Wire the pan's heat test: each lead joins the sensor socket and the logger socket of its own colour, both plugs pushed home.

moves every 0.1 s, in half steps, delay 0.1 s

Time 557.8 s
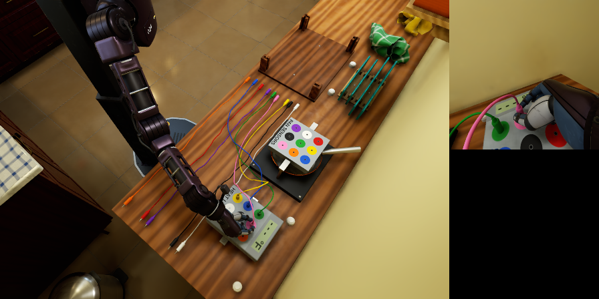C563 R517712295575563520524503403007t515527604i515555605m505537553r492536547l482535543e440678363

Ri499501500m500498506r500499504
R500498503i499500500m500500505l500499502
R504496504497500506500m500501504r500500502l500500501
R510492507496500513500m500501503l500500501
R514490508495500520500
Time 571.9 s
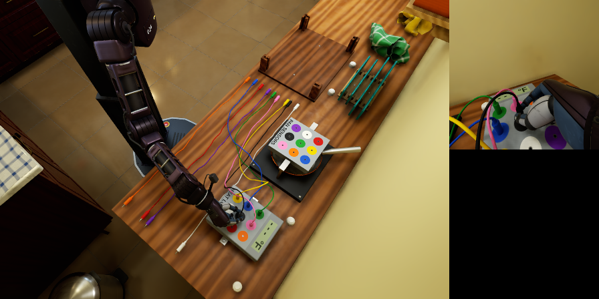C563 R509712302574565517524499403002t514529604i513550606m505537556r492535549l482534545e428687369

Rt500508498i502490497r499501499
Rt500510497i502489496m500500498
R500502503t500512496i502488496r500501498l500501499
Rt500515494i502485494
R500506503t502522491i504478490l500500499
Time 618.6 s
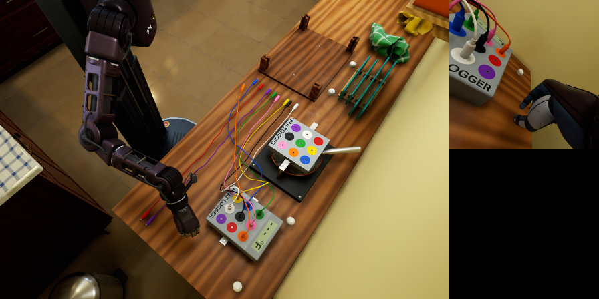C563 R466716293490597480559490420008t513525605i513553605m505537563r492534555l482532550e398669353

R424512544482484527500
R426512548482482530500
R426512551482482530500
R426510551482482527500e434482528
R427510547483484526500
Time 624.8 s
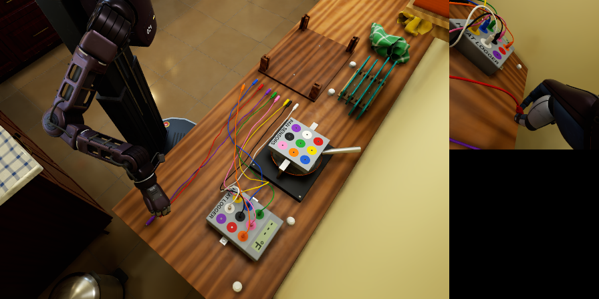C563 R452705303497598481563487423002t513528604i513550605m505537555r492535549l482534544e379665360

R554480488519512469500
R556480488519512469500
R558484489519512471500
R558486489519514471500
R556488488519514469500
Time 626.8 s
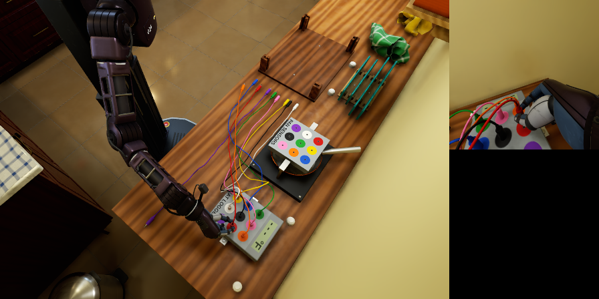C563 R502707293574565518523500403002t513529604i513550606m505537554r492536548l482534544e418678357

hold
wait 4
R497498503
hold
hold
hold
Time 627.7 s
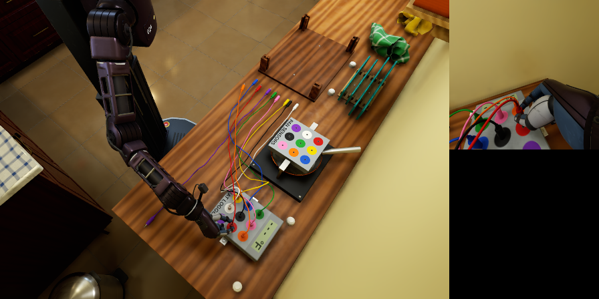C563 R502707293574565518523500403002t513529604i513550606m505537555r492535549l482534544e417678357

R501504504506500497500
R500510506511500494500
R500510503
R500506503503500497500
R500504503
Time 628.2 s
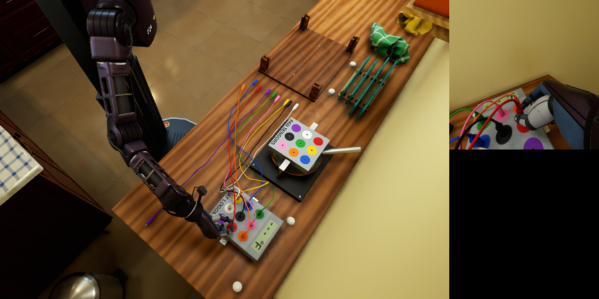C563 R502709293576562521524504403002t513529604i513550606m505537555r492535549l482534544e418678357

R500506503
R500506503
R500508503
hold
R500504503
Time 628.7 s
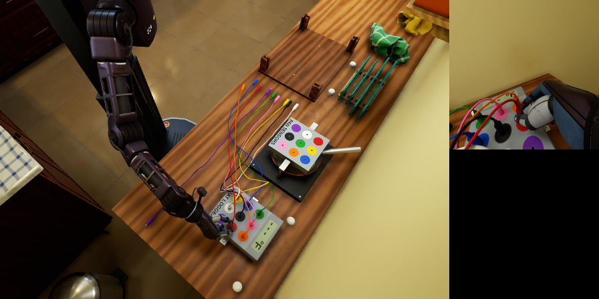C563 R502711293576561521524504403002t513529604i513550606m505537555r492535549l482534544e419678358

hold
hold
R500500503t501508498i501492497
Rt501510498i501490497r500500499l500501499
Rt502513496i502487496m500500499
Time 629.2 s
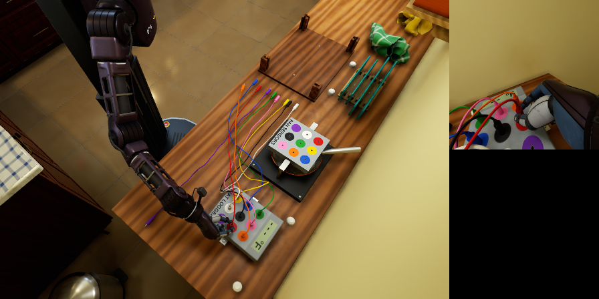C563 R502711293576561521524504403002t513528604i513549605m505537555r492535549l482534544e419678358

R500504503t503520492i504482492
R500506503t503524489i504477489
R501510504i505477489m500500499r500501499
R501512504l500500499
R501512504t502523490
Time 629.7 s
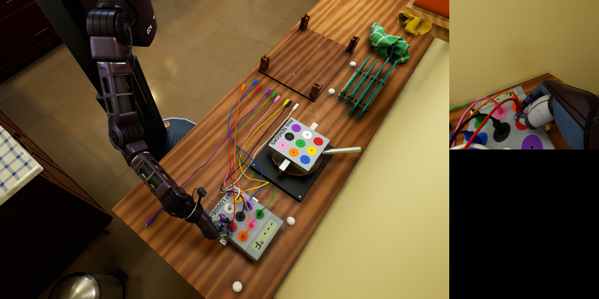C563 R501712293576561521523504403001t513530604i513549605m505537554r492536548l482535543e419678358

R501510504
R501508504
hold
hold
hold
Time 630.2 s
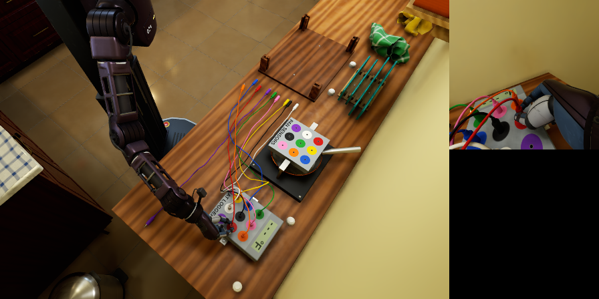C563 R502713293576561521523504403001t514530604i513549605m505537553r492536547l482535543e420678358

hold
R501500504
R501494504t501518493i503482492
R500494503t500506498i501494498
Rt501499500i499501500
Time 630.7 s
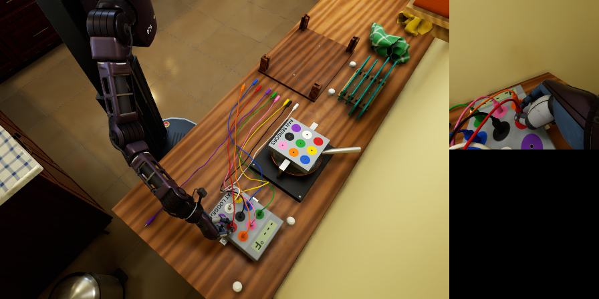C563 R502712293576562521524505403001t513530604i520549606m505537553r492536547l482535543e419678358

Rt501497500i494503500
Rt501495500i497504500
Rt501493500i498507499m500499504r500499503l500500502
Rt500494500l500499502
Rt499497500i499503499m500498505r500498505l500498505
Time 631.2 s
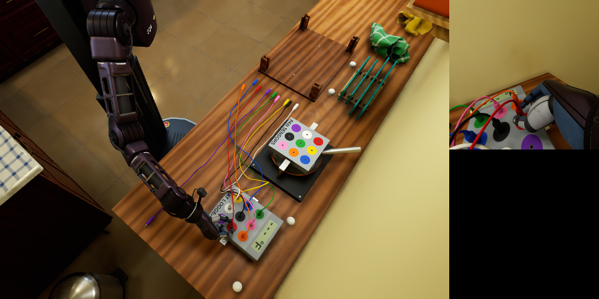C563 R502712293576562521524504403011t514522604i513556605m505536556r492535549l482535544e419678358

R501498504499500501500i500501500m500500505r500500503l500499503
R506496506499500507500r500501503
R510494507496498513500m500501503r500500502l500500501
R514490508492498520500i500499500l500500501
R517490511491500527500m500501502
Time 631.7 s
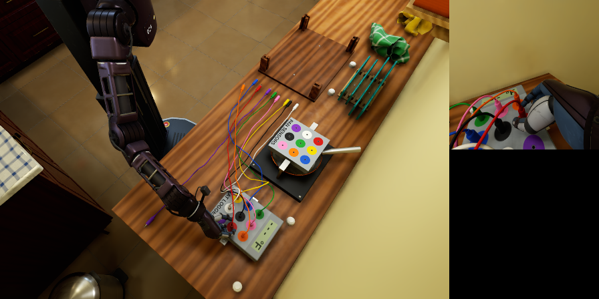C563 R503711294570569520524504403013t513522604i513558605m505536561r492535554l482533548e420677357

R520490514489500531500r500499502l501500502
R521492515489500534500m500500501
R520492517489500531500
R517494514491498527500
R513494512492498520500
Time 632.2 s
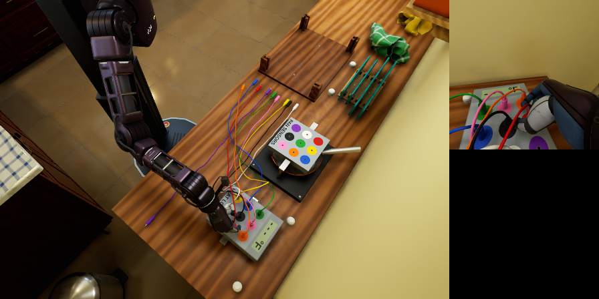C563 R507710297548587513523501403013t513522604i513557605m505537563r492534556l482533549e427675355

R512496514495500514500
R510502513497500509500
R509508508
R504512504
R500514503m500499499
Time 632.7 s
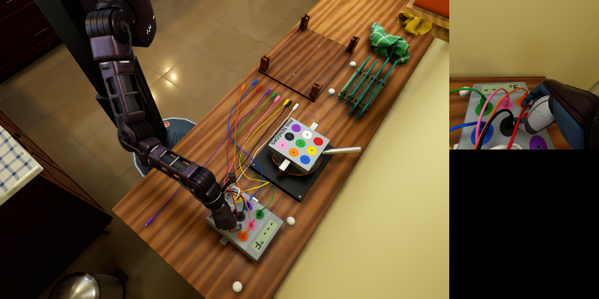C563 R508711297541590510523500403013t512522604i513557605m505537562r492534556l482533550e429674356

R499518501
R497522500m499499500
R497530500m499500502
R499540501m499500502
R499542504m500501506
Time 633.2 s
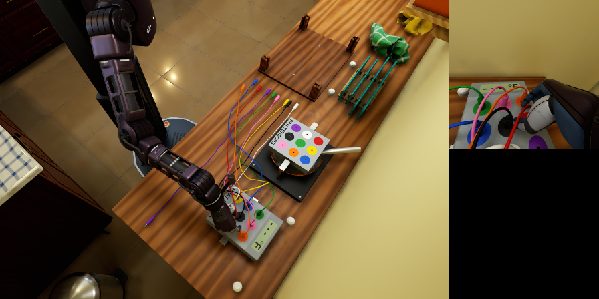C563 R508712296542590509523499403012t512522604i513557605m505536556r492534556l482533550e429674356

R500542506m500501508
Rm500500510
Rm500501511
Rm500501512
Rm500501513
Rm499501514
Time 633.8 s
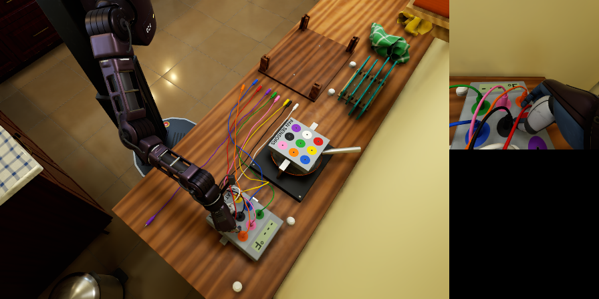C563 R507713296541591508523498403012t512522604i513557605m506536555r492534556l482533550e430674356

Rm499502514
R500542506m499503515
hold
hold
Rm499503512
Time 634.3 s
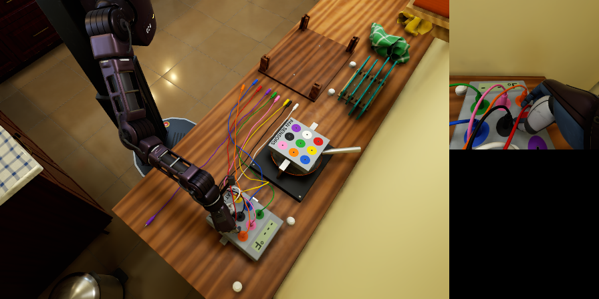C563 R507713296541591508523498403012t512522604i513557605m505536560r492534556l482533550e430674356

hold
R501538504
R501540501m500504511
R501542501
R503544503
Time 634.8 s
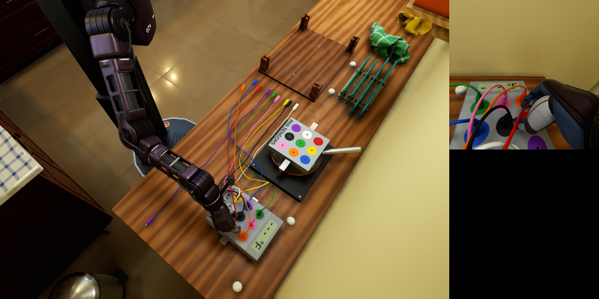C563 R507713296542591508523498403012t512522604i513557605m505535561r492534556l482533550e430674356

R501544504
R501544504
hold
Rm500504512
R501536504
R501514504
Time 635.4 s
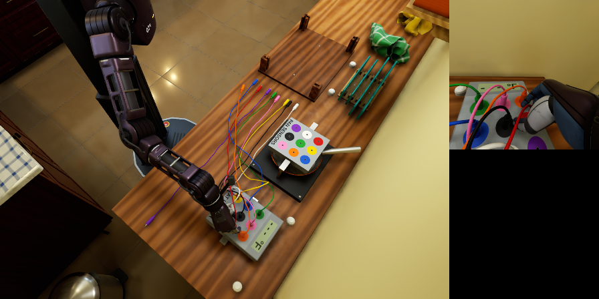C563 R507713296542591507523497403012t512522604i513557605m505536561r492534556l482533550e430674356

R497492500507498501500
R488478489503498503500
R477470483499496504500m499504506
R462470488492490511500m499502500
R448476497488486519500m500498492
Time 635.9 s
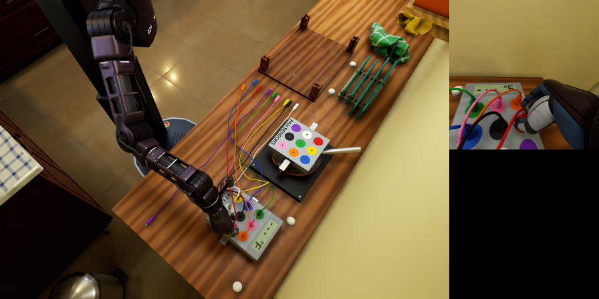C563 R504709293537592509525499403014t512522604i513557605m505540573r492534556l482533550e425671352

R438490507485484524500m500497491e442482483
R435502515483484526500t500501500m501497493e438484487
R434508520482482527500t501506499i501495499r500500499
R435512521482482527500t500501500i499500500r499500500
R435514521484484529500t500505499i500496499m500500498r500500499
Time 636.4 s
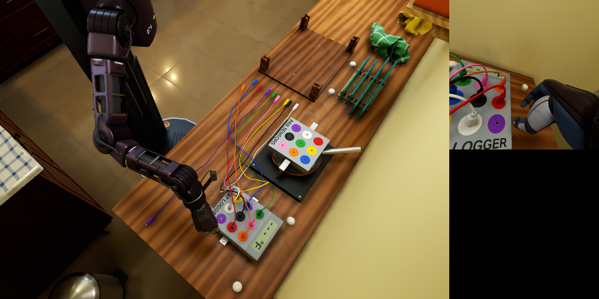C563 R486708295515599498541492409009t513524604i513554605m506536563r492534555l482533550e409668350

R434514522484484529500t500499500i500502500m500500499r500500501
R437514522482482527500t500504499i501496499r500500499
R438516524482482527500t501508498i501492498m500500497r500500498l500500498
R437518525484484529500t501511497i501489497
R437518525484484529500t500496501i499504501m499500500r500500499l500499500
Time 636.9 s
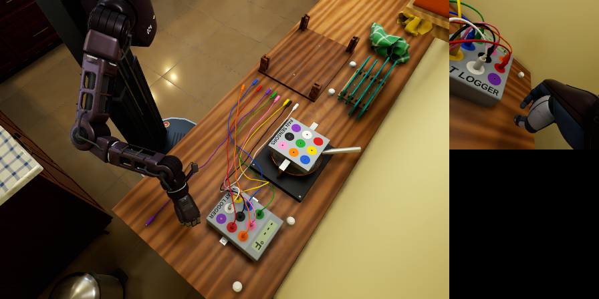C563 R468712300491598482557490418001t513530603i514549603m506536561r492534554l482533549e394666352

R437518522482484527500i499507502r500500502l500500501
R437520522481484529500i499508503m500500502r500500502
R435520521482482527500m500500501l500500501e456484511
R435522521484482529500m500500501l500500501e456480511
R439522517485484527500
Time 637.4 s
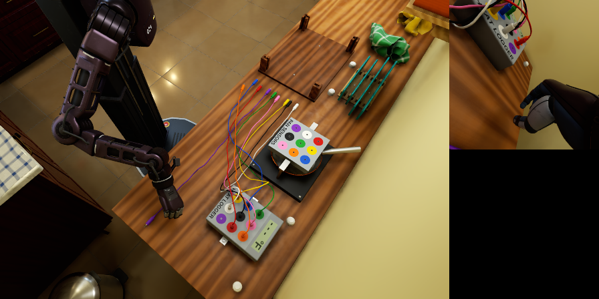C563 R450717305472588463571494430009t513524604i513554606m505536562r492534555l482533549e381662356

R444522512485486524500
R446522509486488520500
R455520504490492516500
R463520495494496509500
R476516491
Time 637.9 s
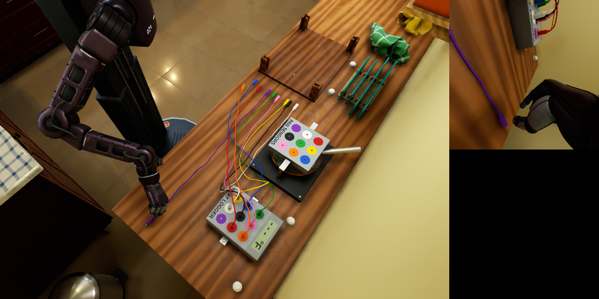C563 R436722306461577450579500438009t513524604i513554606m505536562r492534555l482533550e374661360

R490508493
R499502499
hold
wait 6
R503500500
R504500501
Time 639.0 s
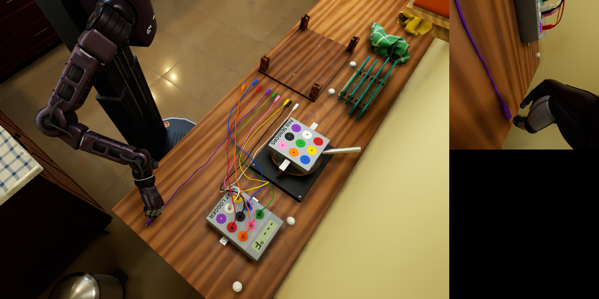C563 R433724305461577450579500438009t513524604i513554606m505536562r492534555l482533550e373661360

hold
hold
R499514496
R493530490499500501500
R493534493e510512501
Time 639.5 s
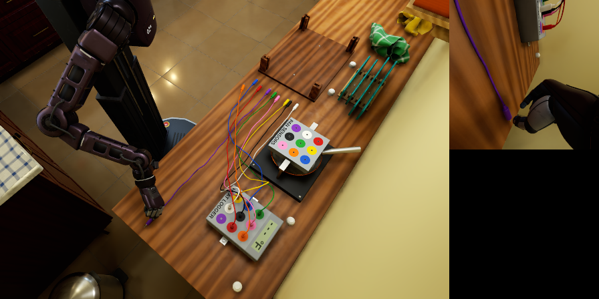C563 R433726304461577450579500438009t513524604i513554606m505536562r492534555l482533550e374663361

R497528497
R500522500
R501518501
hold
R501502501
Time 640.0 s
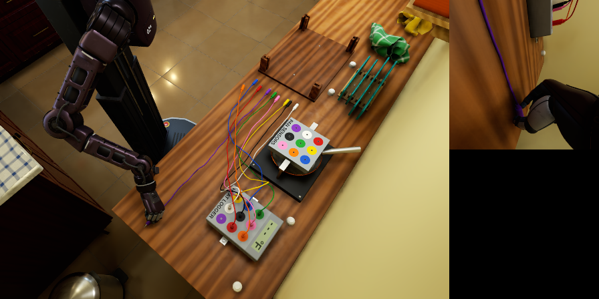C563 R432732303460576449579500438009t513524604i513554605m505536562r492534555l482533550e376665361

Rt499504500i500494500
Rt500504500
hold
Rt500504500i501492499
Ri501492499
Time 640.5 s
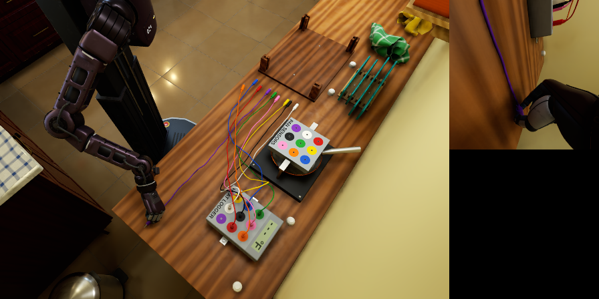C563 R432732303460576449579500439004t513527604i513551606m505536562r492534555l482533550e376665361

Rt500499500i501494499
Rt501505498i502491497m500500499r500500499
Rt501510497i502487495m500500497r500500497l500500498
Rt502515495i503485494l501500498
R499494501m500500497
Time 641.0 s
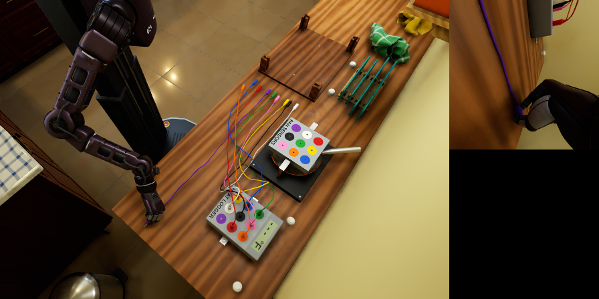C563 R432732303460576449579500439003t513527604i513548606m505537561r492534554l482533549e376665361

R500482503m500500497r500500498l501501498
R501468501t501512496i501487495r500500498
R501462501t501507498i500492497m500500497r500500498l500500498
R501472501t501506499i500493498r500500498l500500498
Rm500500498
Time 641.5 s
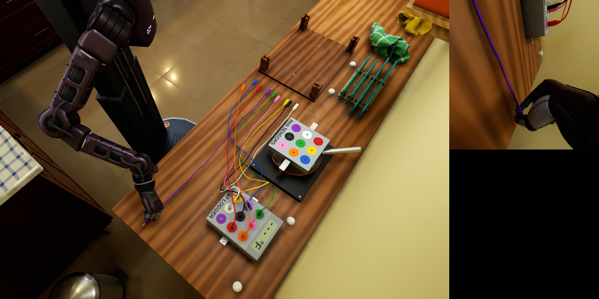C563 R432726303460576449579500439002t513528604i513548606m505537557r492534551l482534546e374661360

Rt501507498r500501499
Rl500501499
R503496503
R513480501503502497500
R524464501504504493500
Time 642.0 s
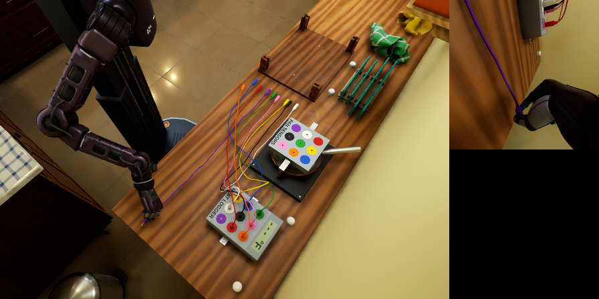C563 R432725303460577450579500438003t513527604i513549606m505537555r492534550l482535545e374660359

R528456499510506484500
R528458499514508477500e496500504
R528458499518510473500e497506506
R531458499519512471500
R537460499519512469500
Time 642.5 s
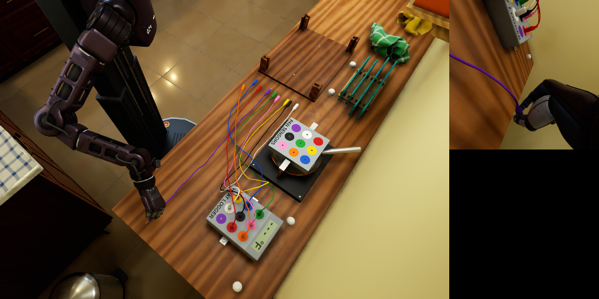C563 R440714303473588462573494432003t513527604i513549606m505537555r492535550l482535544e374659359

R538464498519512469500
R540466499519512469500
R541468501519512469500
R542470502521512470500
R544474501519512471500
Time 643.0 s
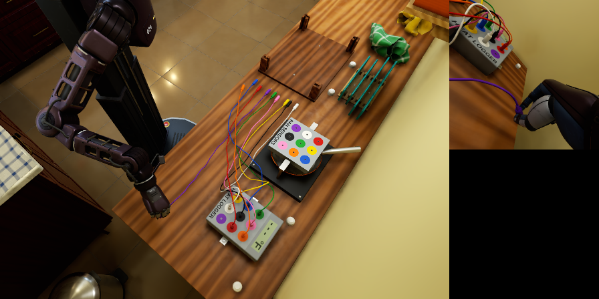C563 R451705303497598481562487423003t513527604i513549606m505537555r492535550l482535544e377660358

R545478502518512470500
R545480502519512469500
R545484502519512469500
R548484502519512469500e525514494
R550488501519514469500
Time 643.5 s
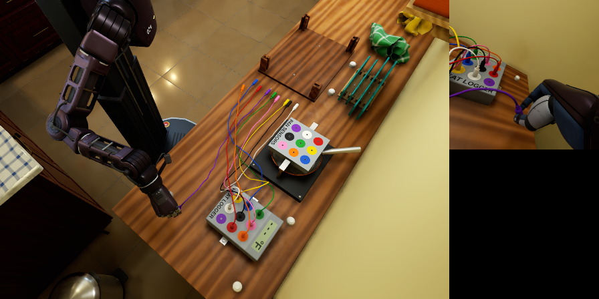C563 R463700303523597498549486414003t513527604i513549606m505537555r492535550l482535544e382665357

R549490498519512469500
R549496498521512470500
R548498496521512470500
R548504493519512469500
R547510492519512469500
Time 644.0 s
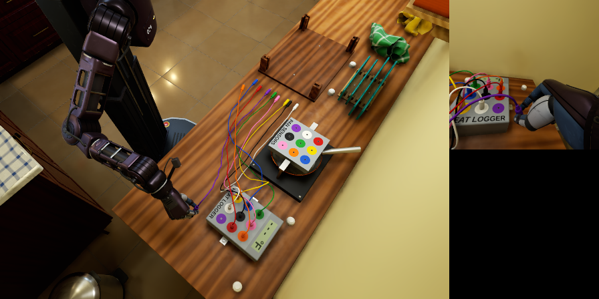C563 R477698303550586511536491407003t513527604i513548606m505537555r492535550l482535544e391671357

R547516492518512470500
R542518491518512473500
R538522492515510476500
R534526497511508480500
R528528499507506487500
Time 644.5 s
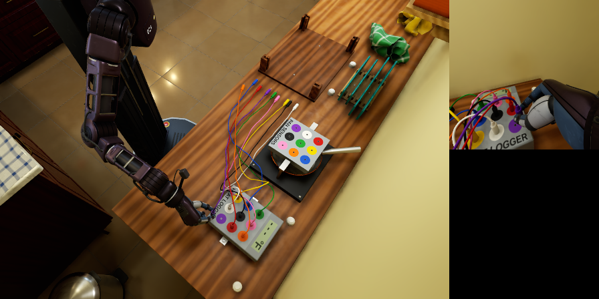C563 R489703300571568518525499403003t513527604i513548606m505537555r492535550l482535544e401678359

R523528500
R513516501
hold
R500500503
hold
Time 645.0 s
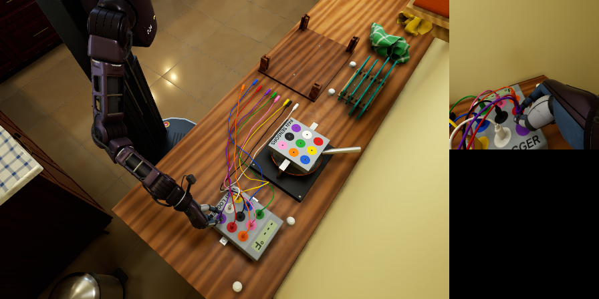C563 R493708300574565518523500403003t513527604i513548606m505537555r492535550l482535544e405679360

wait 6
R497498503
hold
hold
hold
R503504503503500497500
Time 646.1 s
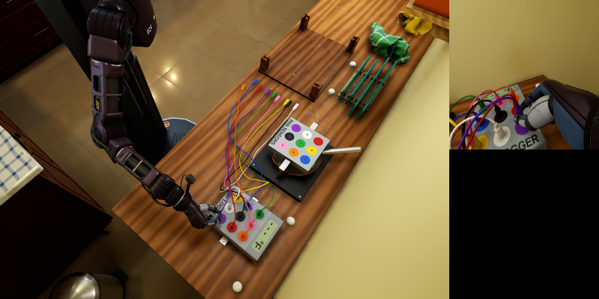C563 R492707300574565518523500403003t513527604i513548606m505537555r492535550l482535544e404679360

R503510503504498496500
R503510503
R503506503501500499500
R501504501
R500504503
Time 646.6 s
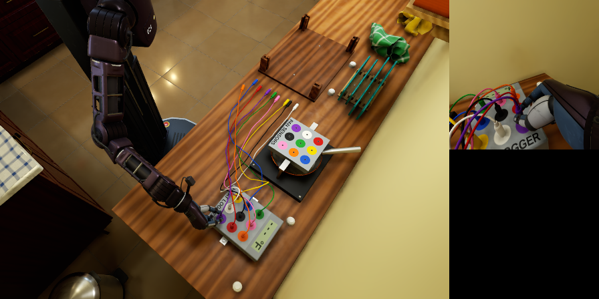C563 R493710300575563520524502403003t513527604i513548606m505537555r492535550l482535544e405679360

R500506503
R500508503
R500506503
hold
hold
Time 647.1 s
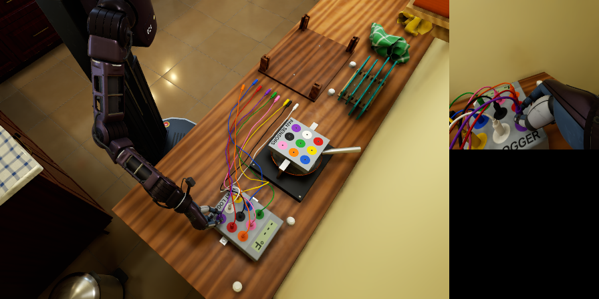C563 R493711300576562520524502403003t513527604i513549606m505537555r492535550l482535544e405680360

hold
R501504501t501511497i502489496r499501499
R501508501t501512496m500501499l500500499
R501510504t501513496i502487496m500501498r500501498
R501512504t501516494i502486494
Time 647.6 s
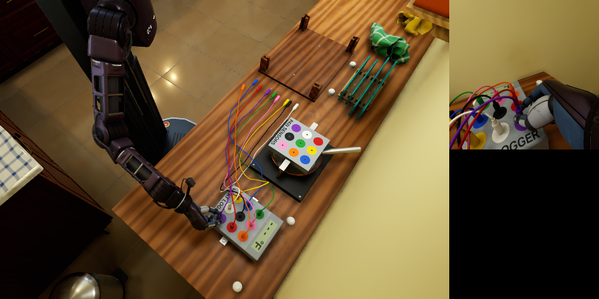C563 R493712300576562519524501403003t514528604i514548606m505537555r491535549l482535544e405680360

R503510503t501518494i503483493
R503508503t502520492i504480491m500500499
Rt502522491i504478490l500501499
Rt502523490i503476488
R500506503
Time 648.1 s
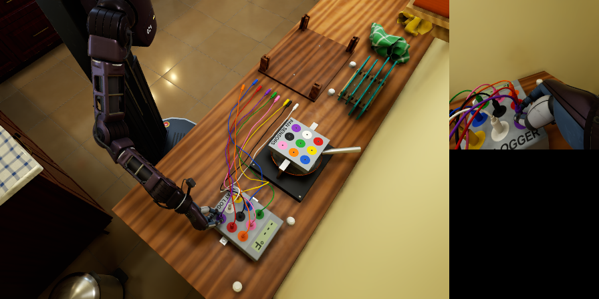C563 R493713300576562519524501403002t514529604i513548606m505538553r492536548l482535543e406680361

hold
Rt501523490r499501499
hold
hold
R501500504
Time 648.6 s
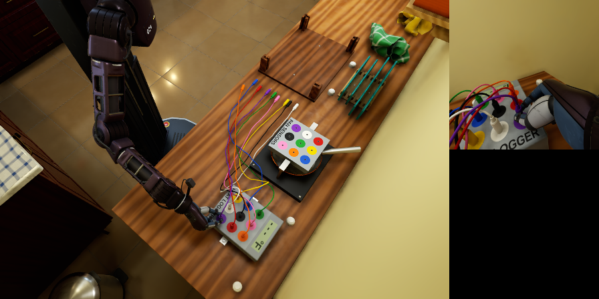C563 R493713300576562519524501403002t514529604i513548606m505538553r491536547l481536543e406680361

R503496503t501517493i504482492
R503496503t501506498i501494498
Rt501499500i500501500
Rt501497500i500503500
Rt501495500i500504500
